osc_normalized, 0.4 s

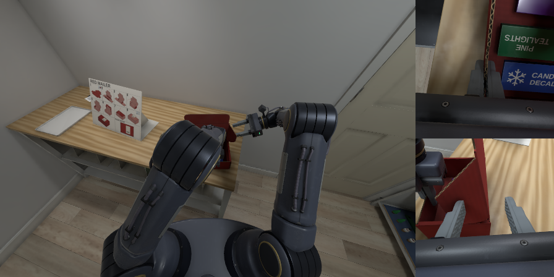R 551 -145 164, 4 91 -42, 99 0 10, 54. L 418 -31 47, 0 0 -100, 100 0 0, 3. Base. Head 0 49. Camera 51 -2 668, 66 0 -75, 0 -100 0

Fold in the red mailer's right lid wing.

[0.001, 0.220, 0.000, -0.002, 0.032, -0.004, 0.19, 0.000, 0.000, 0.000, 0.000, 0.000, 0.000, 0.99, 0.000, 0.000, 0.000, 0.000, 0.000]
